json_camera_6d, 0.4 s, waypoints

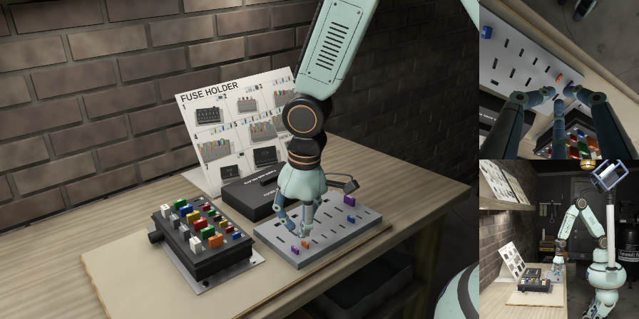R 121 135 774, 2 87 50, -78 33 -54, 15, tips 0 -15 146, 13 8 147, -13 7 146. Base. Camera 555, -6 -89 -44
{"arm": {"position": [0.121, 0.135, 0.774], "rotation": [0.630, 0.374, -0.680, -0.776, 0.326, -0.540], "gripper": 0.015, "thumb": [0.000, -0.015, 0.146], "index": [0.013, 0.008, 0.147], "middle": [-0.013, 0.007, 0.146]}, "base": [0.000, 0.000, 0.000]}

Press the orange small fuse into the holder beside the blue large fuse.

{"arm": {"position": [0.131, 0.153, 0.778], "rotation": [0.566, 0.394, -0.725, -0.824, 0.303, -0.479], "gripper": 0.015, "thumb": [0.000, -0.015, 0.146], "index": [0.013, 0.008, 0.147], "middle": [-0.013, 0.008, 0.146]}, "base": [0.000, 0.000, 0.000]}
